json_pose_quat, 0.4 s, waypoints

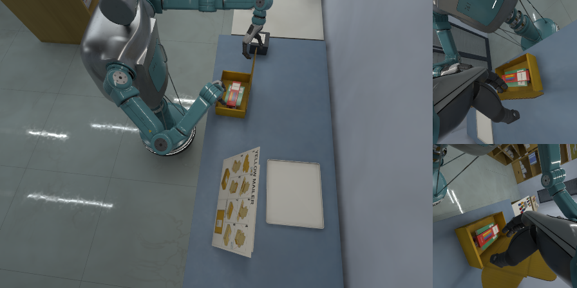R 496 -149 999, 39 8 -92, -24 97 -2, 58, tips 15 11 125, 21 83 125, 4 83 125. L 628 118 1021, 42 -17 -89, 77 59 25, 58, tips 15 -11 124, 21 -83 125, 4 -84 125. Base. Camera 558 -739 1920, -7 35 -93, 99 12 -3
{"right": {"position": [0.496, -0.149, 0.999], "rotation": [0.204, -0.122, 0.971, 0.014], "gripper": 0.058, "thumb": [0.015, 0.011, 0.125], "index": [0.021, 0.083, 0.125], "middle": [0.004, 0.083, 0.125]}, "left": {"position": [0.628, 0.118, 1.021], "rotation": [0.230, 0.453, 0.861, 0.023], "gripper": 0.058, "thumb": [0.015, -0.011, 0.124], "index": [0.021, -0.083, 0.125], "middle": [0.004, -0.084, 0.125]}, "base": [0.000, 0.000, 0.000]}

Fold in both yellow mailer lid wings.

{"right": {"position": [0.524, -0.171, 1.023], "rotation": [0.225, -0.335, 0.914, -0.028], "thumb": [0.015, 0.010, 0.125], "index": [0.021, 0.084, 0.125]}, "left": {"position": [0.631, 0.119, 1.021], "rotation": [0.233, 0.444, 0.865, 0.023], "thumb": [0.016, -0.010, 0.124], "middle": [0.004, -0.083, 0.125]}}
